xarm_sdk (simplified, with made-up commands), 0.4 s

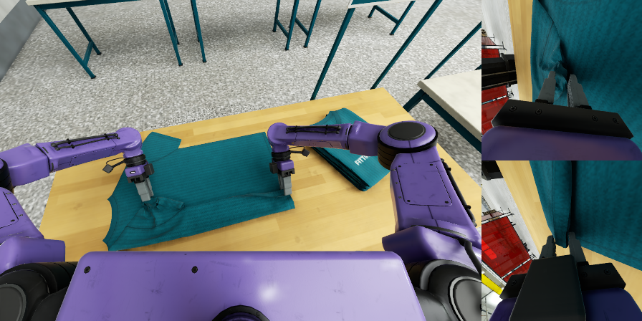R 365 -172 837, -70 -18 -69, 67 17 -72, 29. L 340 349 841, -70 -18 -69, 67 17 -72, 26. Base. Head 0 60. Camera 117 0 1490, 50 0 -87, 0 -100 0
right.set_servo_cartesian([365.2, -172.0, 836.8, -133.9, 0.3, 104.2])
right.set_gripper_position(258)
left.set_servo_cartesian([339.7, 349.4, 840.6, -133.6, 0.1, 104.1])
left.set_gripper_position(237)
base.move(0.0, 0.0, 0.0)
head.move(0.0, 60.0)

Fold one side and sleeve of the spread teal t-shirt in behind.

right.set_servo_cartesian([404.9, -161.6, 839.4, -136.9, 0.2, 104.2])
left.set_servo_cartesian([379.5, 359.3, 844.8, -136.9, 0.0, 104.2])
left.set_gripper_position(264)
